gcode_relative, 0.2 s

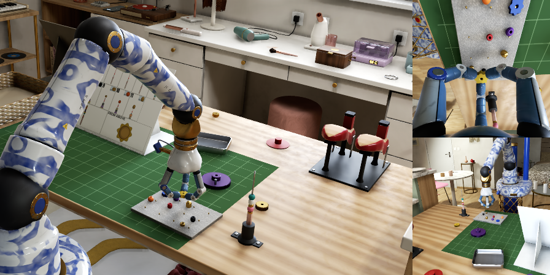R 540 -144 77, 1 -1 -100, 68 -73 1, 18, tips 0 -17 131, 15 8 132, -15 8 131. Camera -620 -546 815, 87 26 -42, 32 -95 7

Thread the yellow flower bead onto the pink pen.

G91 G1 X-1.2 Y-20.0 Z37.7 A0.0 B-0.3 C7.7 S3.2
